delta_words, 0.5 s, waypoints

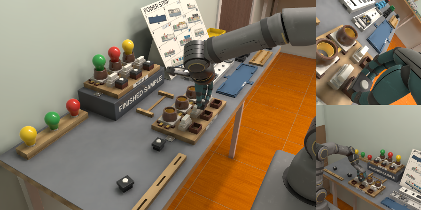R 138 490 780, 0 100 -1, 51 1 86, 29, tips 13 17 105, 20 59 105, 6 59 105. Base. Camera 578, 0 54 84, 100 0 0

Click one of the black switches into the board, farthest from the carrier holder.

R right 60 down 21 away 78 cw 1 close 15t503529490i498484496m499487495 B500500500
